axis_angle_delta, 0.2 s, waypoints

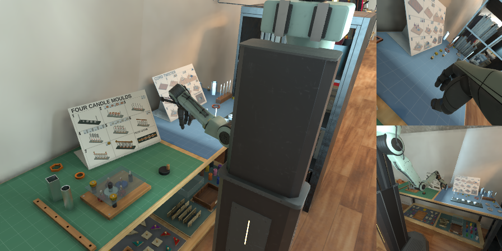R 303 579 104, 0 0 -100, 99 13 0, 33, tips 19 30 149, 31 82 150, 8 82 150, -13 49 80. Base. Camera -815 -173 821, 74 48 -47, 56 -83 3

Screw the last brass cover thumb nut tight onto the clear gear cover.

position: 0.2 -0.1 0.0; rotation: 0.20 -0.14 0.97 0.7; gripper: 3.4; thumb: 0.0 0.0 0.0; middle: 0.0 0.1 0.0; ring: 0.0 0.0 0.0
base: 1.6 0.0 -0.3
